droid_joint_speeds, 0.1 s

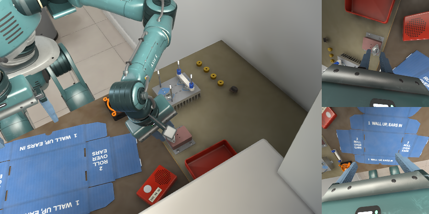R joints 101 13 -84 92 -78 98 -99, 417 13 988, 0 0 -100, 0 -100 0, 110. L joints 72 43 -74 90 63 -107 43, 507 297 842, 0 34 -94, 0 -94 -34, 27. Torso joints 315. Base. Camera 872 148 1459, -57 23 -79, 49 86 -10

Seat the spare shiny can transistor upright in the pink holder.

[-0.02, 0.02, -0.01, 0.01, -0.01, -0.01, -0.01, 0.00, 0.33, -0.31, -0.60, -0.33, 0.08, -0.17, 0.06, 0.78, 0.007, 0.000, 0.000, 0.00]
